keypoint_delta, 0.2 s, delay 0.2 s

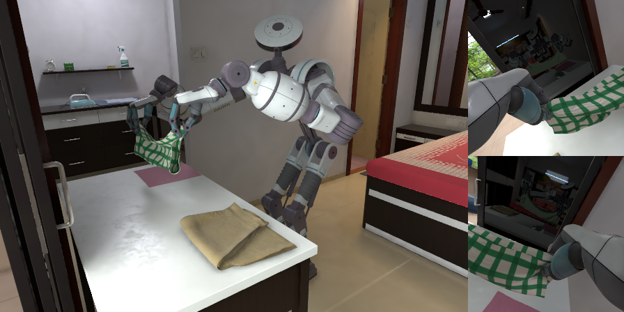R -426 305 1388, -11 93 -35, -80 -29 -52, 0, tips 21 49 154, 30 65 156, 5 61 154. L -181 234 1025, -33 94 -3, 88 32 36, 0, tips 20 -48 154, 31 -64 155, 8 -62 155. Base. Camera 1394, -1 30 95, 100 3 0

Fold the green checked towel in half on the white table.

R499504491483502511483501511t505539482i499472487m502490494 L499542492492497496494496493t506462482i497525487m499512493 B500500500
